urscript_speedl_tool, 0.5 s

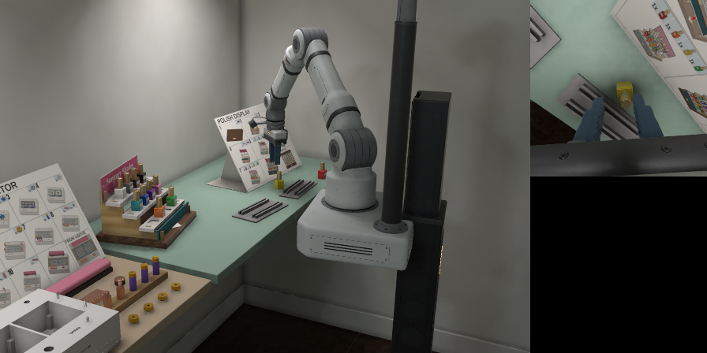R 41 689 2301, 0 100 0, -38 0 92, 34. Camera 807, 0 31 95, 100 -1 0

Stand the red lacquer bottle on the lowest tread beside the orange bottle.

speedl(in_tool([-0.031, 0.013, 0.042, 0.01, 0.01, -0.02]), a=5)
rq_move(176)
